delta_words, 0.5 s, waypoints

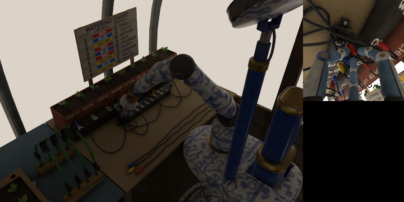R -167 957 1150, -36 83 42, -54 -55 63, 20, tips 0 -18 147, 17 10 147, -15 8 146. Base. Camera 1037, -1 62 79, 100 1 0

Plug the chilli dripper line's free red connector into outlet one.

R away 2 tipnear 1 tipright 1 open 2t500501499i499499500m497502501 B500500500
